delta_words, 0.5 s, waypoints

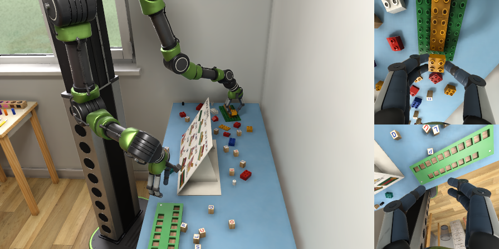R -115 736 777, 0 100 0, -41 0 -91, 43, tips 0 -31 145, 12 30 147, -12 30 147. L 248 889 1575, -4 100 -1, 99 4 13, 25, tips 0 21 144, 12 -21 146, -12 -20 147. Base. Camera 1693, -2 53 85, 100 3 0

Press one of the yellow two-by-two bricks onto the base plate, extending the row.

R right 0 open 1t500500500i500501500m500501500 L left 2 down 11 near 1 tipleft 1 close 15t500469484i500526489m500527488
